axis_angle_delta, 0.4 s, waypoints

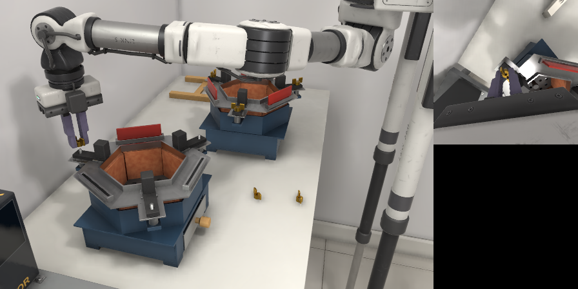R 781 367 971, 0 0 -100, -58 -82 0, 14. Base. Camera 306 975 1369, 25 -83 -50, -96 -28 0

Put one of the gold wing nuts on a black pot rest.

position: 0.0 0.1 -1.1; gripper: 0.0
base: 0.0 0.0 0.0
